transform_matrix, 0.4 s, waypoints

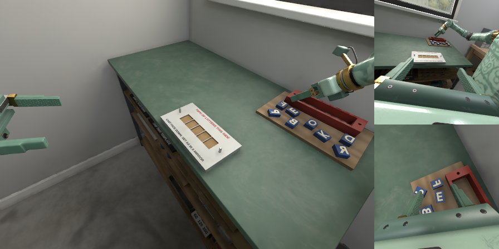R 637 -412 100, 55 27 -79, 45 -89 1, 70. L 399 274 214, 29 -93 -21, -95 -30 -2, 110. Base. Camera 172 -1 434, 69 0 -72, -1 -100 0
right matrix: 0.702 0.450 0.552 0.637 0.359 -0.893 0.272 -0.412 0.615 0.008 -0.788 0.100; gripper: 0.070
left matrix: 0.044 -0.955 0.294 0.399 -0.202 -0.297 -0.933 0.274 0.978 -0.019 -0.206 0.214; gripper: 0.110
base: 0.000 0.000 0.000

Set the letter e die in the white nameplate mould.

right matrix: 0.705 0.442 0.555 0.635 0.347 -0.897 0.273 -0.412 0.619 0.000 -0.786 0.080; gripper: 0.037
left matrix: 0.043 -0.955 0.294 0.399 -0.202 -0.297 -0.933 0.274 0.978 -0.019 -0.206 0.214
